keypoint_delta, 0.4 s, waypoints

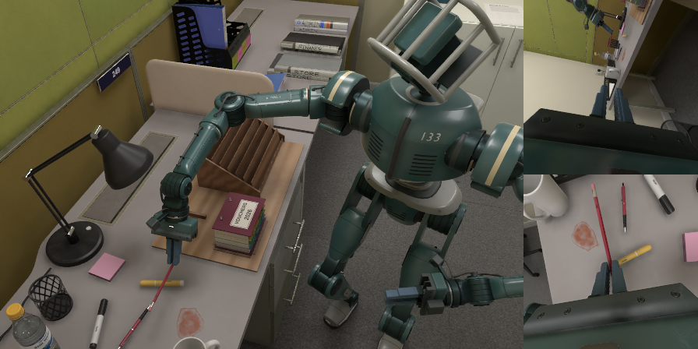R -252 930 700, -12 90 -41, -96 0 27, 6. L 293 918 571, -100 8 -3, 8 100 0, 13. Base. Camera 1047, -1 67 74, 100 2 0

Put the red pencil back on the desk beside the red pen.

R474539431493500501502500499 L500500500 B499500500
